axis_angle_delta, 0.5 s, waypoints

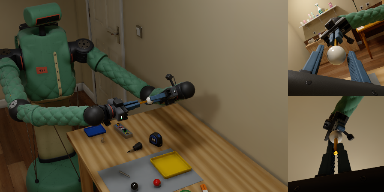R 979 284 357, -17 98 -2, -97 -17 20, 8. L 967 356 356, 17 -98 2, -74 -14 -65, 47. Camera 2347 -207 1117, -84 32 -44, 37 93 -2

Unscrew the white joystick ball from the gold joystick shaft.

right position: 0.1 0.0 0.1; rotation: -0.17 0.99 -0.01 41.3; gripper: 0.0
left position: 0.1 0.0 0.0; rotation: 0.17 -0.98 0.01 57.0
